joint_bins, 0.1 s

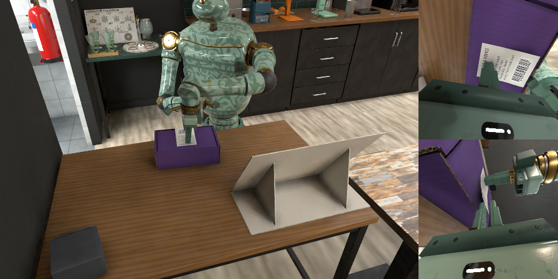R joints 46 0 -68 110 -13 -93 -9, 535 87 106, 97 19 -16, 14 11 98, 10. L joints 106 26 -88 76 123 -105 28, 631 139 96, 7 -7 -100, -81 -58 -1, 0. Torso joints 191. Base. Camera 1455 667 739, -74 -39 -55, -46 89 -1

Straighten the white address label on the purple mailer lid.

125 130 128 135 128 125 126 24 128 128 128 128 128 128 128 0 128 128 128 128
